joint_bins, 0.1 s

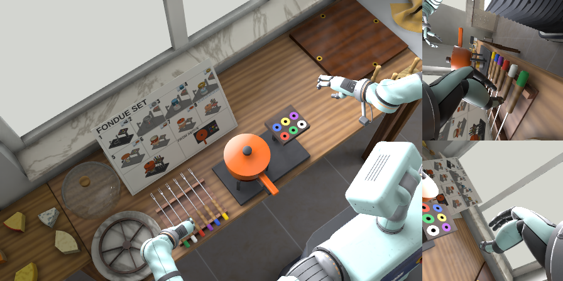R joints 148 88 -107 138 -133 63 -127, 467 -146 320, 45 2 -89, 82 40 42, 38, tips 12 14 104, 18 64 105, 3 65 106. L joints 7 80 0 95 148 -74 -91, 458 407 43, 49 -15 -86, 11 99 -11, 9, tips 13 -24 104, 13 -54 105, 5 -37 62. Torso joints 186. Base. Camera 8 530 1558, 38 -22 -90, -57 -82 -5

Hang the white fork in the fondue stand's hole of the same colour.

128 128 128 128 128 128 128 120 128 128 128 128 128 128 128 128 128 129 125 126 127 126 128 126 31 128 128 128 128 128 128 128 128 128 128 128 128 128
